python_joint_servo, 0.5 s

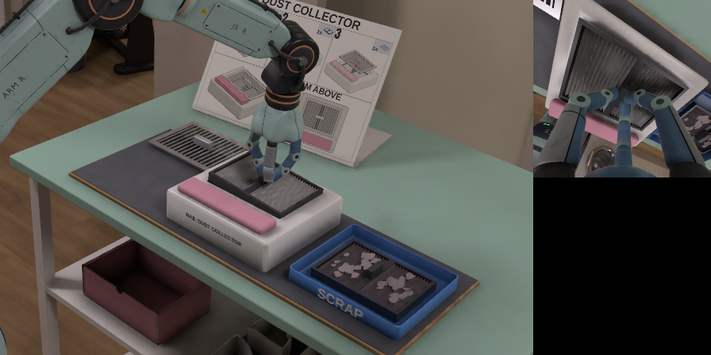R joints 21 33 76 10 63 65, 531 -178 907, 1 10 -99, 0 -99 -10, 6, tips 0 -14 146, 5 8 143, -5 8 143. Torso joints 198. Base. Camera -545 -1011 1701, 68 53 -51, 65 -76 7
arm.servo_j([0.363, 0.574, 1.331, 0.183, 1.101, 1.127])
arm.gripper.move(0.006)
arm.move_thumb(0.000, -0.014, 0.146)
arm.move_index(0.005, 0.008, 0.143)
arm.move_middle(-0.005, 0.008, 0.143)
torso.move(0.198)
base.move(0.000, 0.000, 0.000)

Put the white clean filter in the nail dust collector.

arm.servo_j([0.348, 0.580, 1.364, 0.151, 1.044, 1.150])
arm.gripper.move(0.023)
arm.move_thumb(0.000, 0.015, 0.127)
arm.move_index(-0.019, -0.011, 0.120)
arm.move_middle(0.018, -0.011, 0.120)
